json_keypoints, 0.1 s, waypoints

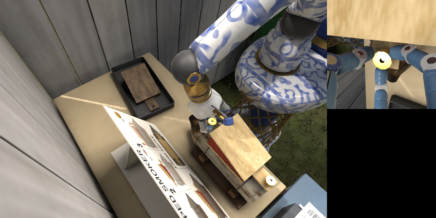R 435 77 158, -33 18 -93, 83 -41 -37, 24, tips 0 -19 147, 18 10 147, -18 10 147. Base. Camera 731 279 719, -29 -47 -83, -85 53 -1
{"arm": {"points": [474.4, 55.9, 269.7, 416.3, 86.2, 166.8, 453.2, 68.2, 150.2], "thumb": [0.0, -19.1, 146.7], "index": [17.7, 10.4, 147.0], "middle": [-18.2, 9.9, 146.7]}, "base": [0.0, 0.0, 0.000]}

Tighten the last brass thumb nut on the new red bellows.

{"arm": {"points": [473.6, 61.0, 269.8, 422.1, 83.2, 162.8, 446.1, 73.3, 152.8], "thumb": [0.0, -14.1, 146.7], "index": [17.7, 10.4, 146.0], "middle": [-18.2, 10.9, 146.7]}, "base": [0.3, -0.7, 0.000]}
